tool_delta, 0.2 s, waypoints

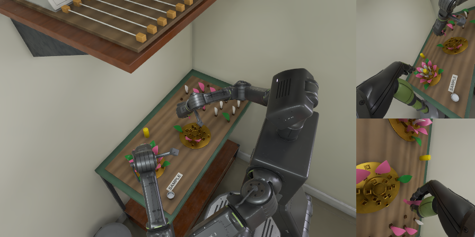R 9 1047 876, 27 78 56, -93 36 -5, 4, tips 14 37 124, 24 55 126, 6 56 125, -10 43 56, -22 42 51. L -151 882 486, 0 100 0, 31 0 -95, 96, tips 15 12 123, 21 -106 124, 4 -106 125, -13 -107 122, -28 -104 102. Base. Camera 1192, -3 78 63, 100 4 0

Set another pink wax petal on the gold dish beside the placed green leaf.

R539522483499500499496t501515495i498492497m500494497r500500500l501499501 L500500500500500499500t500500500 B500500500
